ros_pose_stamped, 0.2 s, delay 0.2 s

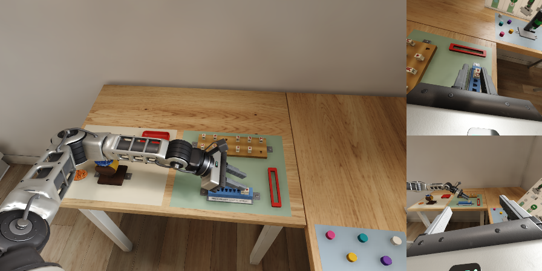R 300 -252 289, 59 80 -7, 80 -57 18, 110. L 527 184 68, 63 -52 -58, -63 -77 0, 28. Camera 259 -53 715, 33 53 -78, 83 -55 -3
right_pose: {position: {x: 0.3002, y: -0.2524, z: 0.2893}, orientation: {x: -0.620, y: -0.387, z: -0.634, w: 0.252}}
right_gripper: {position: 0.1100}
left_pose: {position: {x: 0.5265, y: 0.1835, z: 0.0680}, orientation: {x: 0.837, y: -0.299, z: 0.432, w: 0.154}}
left_gripper: {position: 0.0278}

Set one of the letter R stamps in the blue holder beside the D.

right_pose: {position: {x: 0.3003, y: -0.2522, z: 0.2893}, orientation: {x: -0.621, y: -0.387, z: -0.634, w: 0.252}}
left_pose: {position: {x: 0.5760, y: 0.2574, z: 0.0749}, orientation: {x: 0.837, y: -0.299, z: 0.432, w: 0.154}}
